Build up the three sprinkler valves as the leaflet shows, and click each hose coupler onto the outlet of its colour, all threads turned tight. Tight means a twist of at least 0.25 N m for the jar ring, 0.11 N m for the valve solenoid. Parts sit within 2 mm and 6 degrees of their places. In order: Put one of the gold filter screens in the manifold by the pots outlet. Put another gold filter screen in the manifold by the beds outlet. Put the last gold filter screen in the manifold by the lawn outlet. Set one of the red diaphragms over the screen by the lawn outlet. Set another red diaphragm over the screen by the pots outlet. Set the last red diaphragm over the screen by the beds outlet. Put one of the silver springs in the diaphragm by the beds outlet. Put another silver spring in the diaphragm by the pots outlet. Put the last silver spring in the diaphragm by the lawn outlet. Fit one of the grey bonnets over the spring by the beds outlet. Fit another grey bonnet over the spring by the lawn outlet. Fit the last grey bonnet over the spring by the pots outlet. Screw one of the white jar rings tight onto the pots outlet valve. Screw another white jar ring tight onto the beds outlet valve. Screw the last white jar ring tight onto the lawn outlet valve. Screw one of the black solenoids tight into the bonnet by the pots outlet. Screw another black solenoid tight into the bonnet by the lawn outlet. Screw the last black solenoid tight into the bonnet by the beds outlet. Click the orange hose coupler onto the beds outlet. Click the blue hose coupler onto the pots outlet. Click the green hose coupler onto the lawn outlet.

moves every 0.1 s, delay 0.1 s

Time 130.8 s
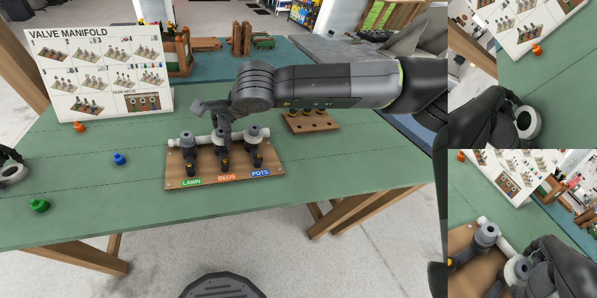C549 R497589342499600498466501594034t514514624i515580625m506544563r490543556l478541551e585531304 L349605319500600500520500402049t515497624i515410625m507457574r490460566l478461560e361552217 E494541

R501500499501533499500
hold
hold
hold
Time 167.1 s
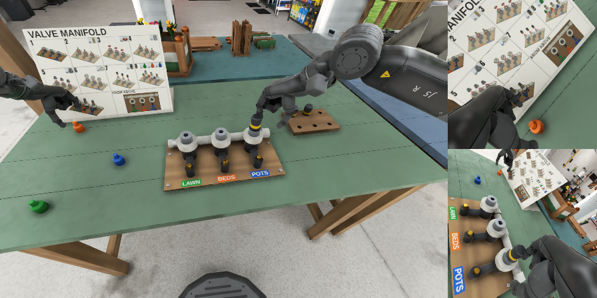C549 R532576341500600500423499564023t515521624i514573626m506544574r490541566l478539560e615544283 L370594368500600500489500401045t516494625i515412625m507457574r490460566l479460559e375551267 E494541

R479501490
R478502502
R483501511i499504500
R493500516i499507501
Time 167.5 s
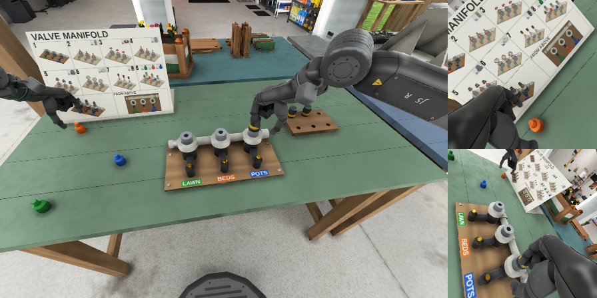C549 R525577339500600500422500563018t515521624i517564624m506544574r490541566l478539560e612545288 L370595369500600500489500401045t516494625i515412625m507457574r490460566l479460559e376551268 E494541

R501499517i498509501
R502499516i497511502
R500500513i497506500
R498499506
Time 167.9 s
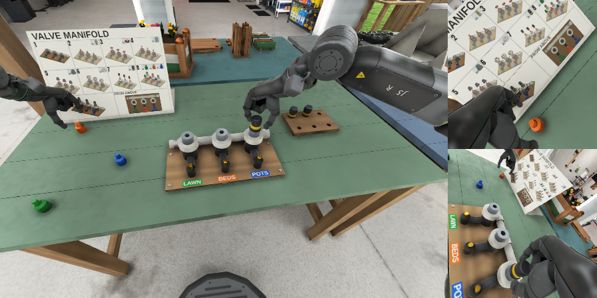C549 R523578345500600499422500563023t515521624i515574626m506544574r490541566l478539560e608545292 L370595369500600500489500401045t516494625i515412625m507457574r490460566l479460559e376551268 E494541

Ri500499500
hold
hold
hold
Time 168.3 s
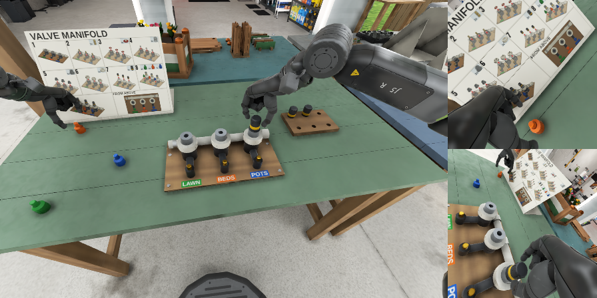C549 R522578346500600500422500563024t515521624i515574625m506544574r490541566l478539560e607545292 L370595368500600500489500401045t516494625i515412625m507457574r490460566l479460559e376551268 E494541

R504499496i500499500
R509499494
R515499496
R518499499
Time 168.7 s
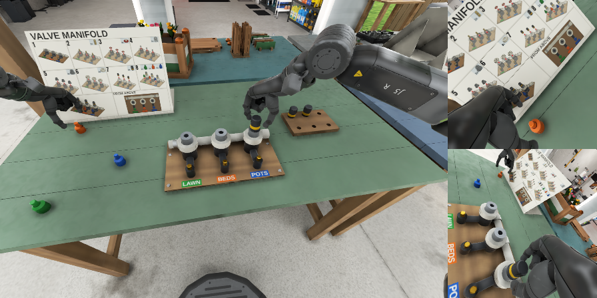C549 R524577345500600500422500563024t515521624i515575626m506544574r490541566l478539560e610545290 L370595368500600500489500401045t516494625i515412625m507457574r490460566l479460559e376551268 E494541

R520499497i500495499
R520500492i501491499
R514500485i502488499e510505490
R507499482i502487499e508505492
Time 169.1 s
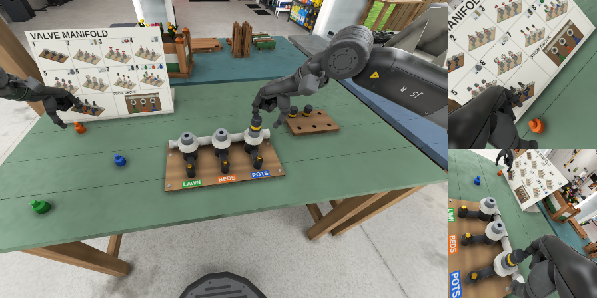C549 R530577344500600500422500563027t515521624i513580625m506544574r490541566l478539560e613546286 L370595368500600500489500401045t516494625i515412625m507457574r490460566l479460559e376551267 E494541

R503499482i503489499
R502500483i502491499
R496500487i501500500
R487500489i499504501
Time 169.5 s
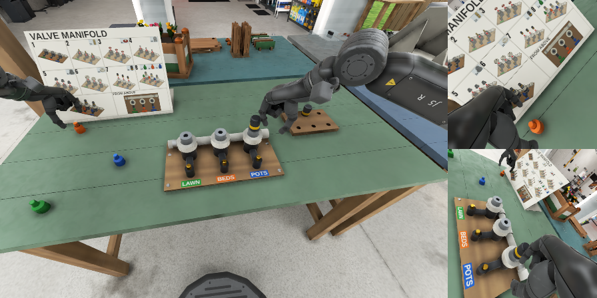C549 R532577338500600500422500563020t515521624i516567624m506544574r490541566l478539560e616547283 L369594368500600500489500401045t516494625i515412625m507457574r490460566l479460559e375551268 E494541

R481499493i499506501
R480499497
R480499503
R483499509
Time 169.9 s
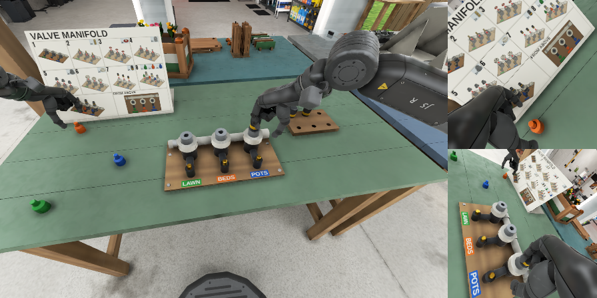C549 R526577335500600500422500563022t515521624i515572625m506544574r490541566l478539560e613546286 L370595368500600500489500401045t516494625i515412625m507457574r490460566l479460559e376551268 E494541

R487499515
R493499518
R501499519
R507499517
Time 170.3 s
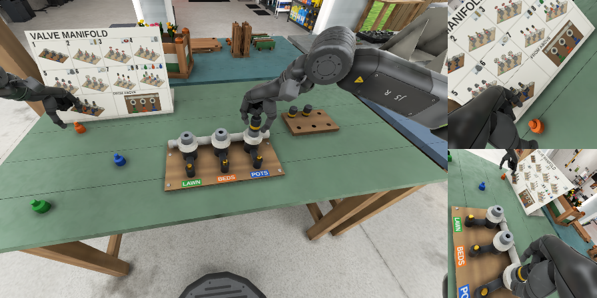C549 R520577341500600500422500563023t515521624i515573625m506544574r490541566l478539560e608546292 L370595368500600500489500401045t516494625i515412625m507457574r490460566l479460559e376551268 E494541

R507499510
hold
hold
hold
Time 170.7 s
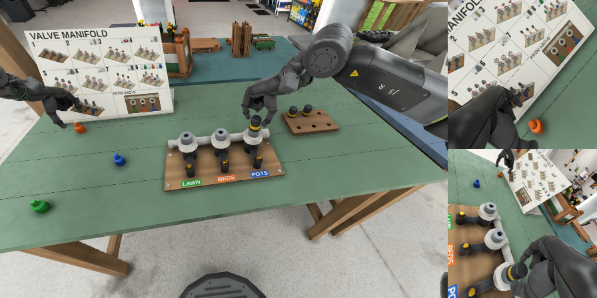C549 R522577346500600500422500563023t515521624i515573625m506544574r490541566l478539560e607547293 L370595368500600500489500401045t516494625i515412625m507457574r490460566l479460559e376551268 E494541

R501499500t500504500i500495500
hold
Rt500504501i500495500
R500499499t500503501i500495500
Rt500503500i500495500
